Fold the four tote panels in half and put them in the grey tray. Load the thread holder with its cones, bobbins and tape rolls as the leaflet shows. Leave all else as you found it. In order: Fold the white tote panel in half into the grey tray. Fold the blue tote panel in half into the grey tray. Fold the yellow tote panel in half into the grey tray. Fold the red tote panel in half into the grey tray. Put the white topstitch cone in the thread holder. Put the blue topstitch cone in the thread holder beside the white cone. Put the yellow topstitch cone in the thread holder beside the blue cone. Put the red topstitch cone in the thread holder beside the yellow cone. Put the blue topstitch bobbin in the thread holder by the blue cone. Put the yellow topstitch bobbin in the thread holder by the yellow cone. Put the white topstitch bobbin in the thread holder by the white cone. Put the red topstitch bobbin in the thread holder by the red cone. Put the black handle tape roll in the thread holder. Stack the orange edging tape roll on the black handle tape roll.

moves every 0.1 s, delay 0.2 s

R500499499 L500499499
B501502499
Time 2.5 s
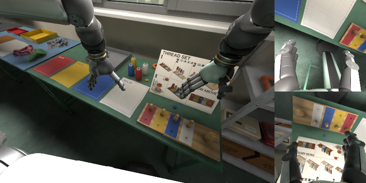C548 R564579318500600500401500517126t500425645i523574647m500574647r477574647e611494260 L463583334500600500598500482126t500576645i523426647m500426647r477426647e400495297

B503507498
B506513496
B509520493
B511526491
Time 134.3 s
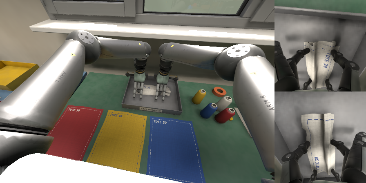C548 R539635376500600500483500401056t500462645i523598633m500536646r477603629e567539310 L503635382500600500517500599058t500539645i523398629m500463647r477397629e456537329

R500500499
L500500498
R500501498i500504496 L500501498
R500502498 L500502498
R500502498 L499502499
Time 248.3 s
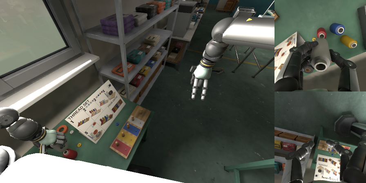C548 R582606357501600503483503401034t500473645i523603629m500525647r477602630e608517287 L388658290500600501407500463040t500530645i523485646m500472646r477482647e354547237

L535501502499511499500
L536502508500511500500
L538502514500511500500
L539502517500511500500
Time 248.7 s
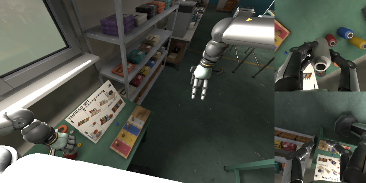C548 R582606357501600503483503401034t500473645i523603629m500525647r477602630e608517287 L404659289500600500402500480040t500530645i523485646m500472646r477482647e354551251

L541502520500511500500
L540502523500511500500
L540503524500511500500e524515559
L538503524500510500500e527511554
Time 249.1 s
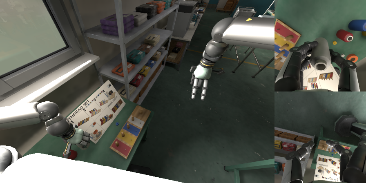C548 R582606357501600503483503401034t500473645i523603629m500525647r477602630e608517286 L421660297500600500400500497040t500530645i523485646m500472646r477482647e360560276

L537503524501510500500e531509550
L536503521501510500500
L534502521500509500500
L534502522500509499500
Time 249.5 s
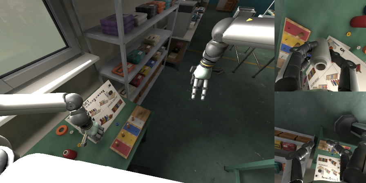C548 R582606356501600503483503401034t500473645i523603629m500525647r477602630e608517286 L437662308500600500401500513040t500530645i523485646m500472646r477482647e373564297

L533503522500508499500e533500532
L532503523501508500500e536496532
L532503524501508500500e536498528
L532503524500508500500
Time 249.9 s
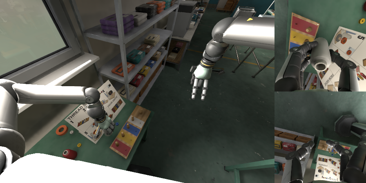C548 R582606356501600503483503401034t500473645i523603629m500525647r477602630e608517286 L452664318500600500403500526040t500530645i523485646m500472646r477482647e387565312

L531503525500508500500
L530503525501508500500
L529504525501508499500
L529504526500507499500
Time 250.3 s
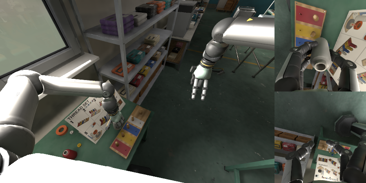C548 R582606356501600503483503401034t500473645i523603629m500525647r477602630e608517286 L466665329500600500407500537040t500530645i523485646m500472646r477482647e402566321

L529504526500506500500
L529505527501505500500
L526505525501504500500
L522504522501503500500
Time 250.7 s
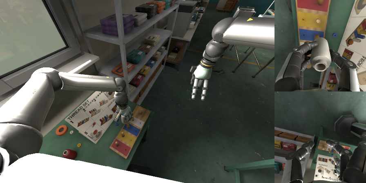C548 R582606356501600503483503401034t500473645i523603629m500525647r477602630e608517286 L479668341500600500412500547040t500530645i523485646m500472646r477482647e416568326

L517502517
L511501511500502500500
L505500505
hold
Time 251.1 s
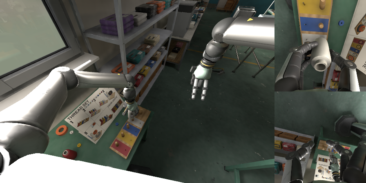C548 R582606356501600503483503401034t500473645i523603629m500525647r477602630e607517285 L488670350500600500413500550040t500530645i523485646m500472646r477482647e426569328

L499499499501500499500
hold
hold
hold
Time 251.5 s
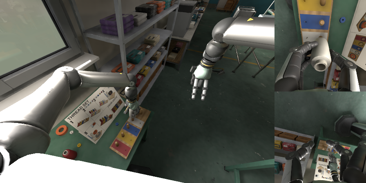C548 R582606356501600503483503401034t500473645i523603629m500525647r477602630e608517285 L489670351500600500414500551040t500530645i523485646m500472646r477482647e426569328

hold
L498499499
hold
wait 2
L499500498
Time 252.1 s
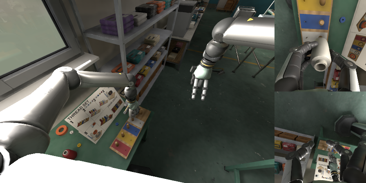C548 R582606356501600503483503401034t500473645i523603629m500525647r477602630e608517285 L489670351500600500414500551040t500530645i523485646m500472646r477482647e425569328

L499503498500500501500
L499505499
L500504499
L500504499
L500504499e505500501
